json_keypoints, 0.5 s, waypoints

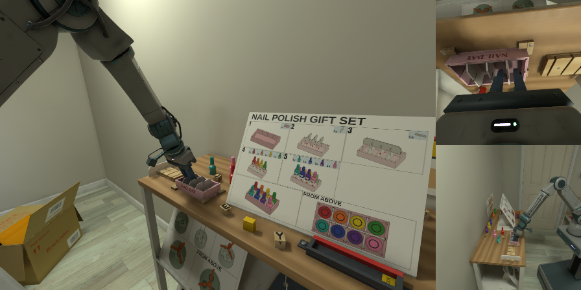R 636 -40 39, 36 -11 -93, 29 96 0, 21. Base. Camera 99 -441 341, 85 45 -27, 45 -89 -6
{"arm": {"points": [592.7, -26.2, 150.0, 629.7, -59.5, 38.9, 641.8, -20.2, 38.7]}, "base": [0.0, 0.0, 0.000]}

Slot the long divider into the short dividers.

{"arm": {"points": [593.6, -23.4, 174.3, 630.6, -56.6, 63.2, 642.7, -17.2, 63.0]}}
